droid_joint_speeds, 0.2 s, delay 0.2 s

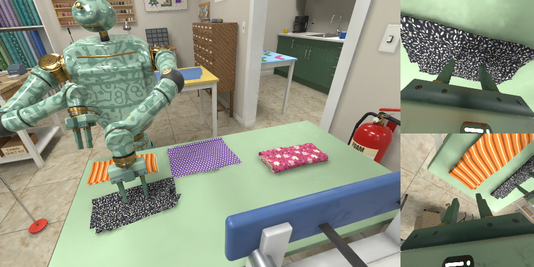R joints 64 37 -73 144 94 -143 -5, 381 -132 915, 47 0 -88, 45 86 23, 40. L joints 94 6 -110 58 105 -76 -93, 626 56 834, 22 3 -97, -14 99 0, 55. Torso joints 289. Base. Camera 1134 179 1338, -84 18 -51, 24 97 -5

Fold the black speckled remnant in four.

[-0.01, 0.00, 0.01, -0.01, -0.01, 0.01, -0.01, 0.64, -0.09, -0.04, 0.01, -0.12, -0.05, 0.05, -0.06, 0.50, 0.000, 0.000, 0.000, 0.00]
